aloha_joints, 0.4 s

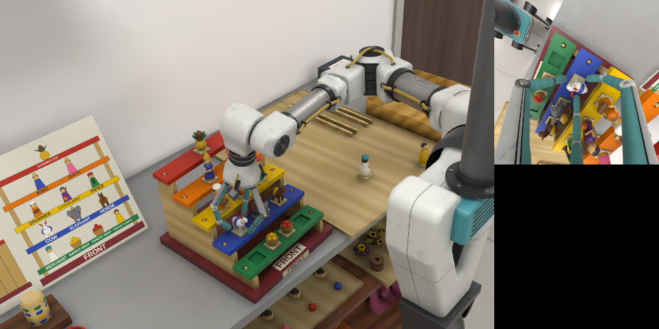R joints 87 24 -91 120 78 -90 93, 493 39 139, 15 1 -99, 99 5 15, 46, tips 0 -29 199, 26 14 199, -25 15 199. Torso joints 466. Base. Camera -304 687 1028, 62 -54 -57, -70 -71 -9
[1.523, 0.411, -1.580, 2.087, 1.360, -1.574, 1.627, 0.26, 0.000, -0.029, 0.199, 0.026, 0.014, 0.199, -0.025, 0.015, 0.199, 0.466, 0.000, 0.000, 0.000]

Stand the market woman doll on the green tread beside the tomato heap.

[1.531, 0.410, -1.571, 2.088, 1.374, -1.582, 1.628, 0.31, 0.000, -0.033, 0.199, 0.029, 0.017, 0.199, -0.029, 0.017, 0.199, 0.466, 0.000, 0.000, 0.000]
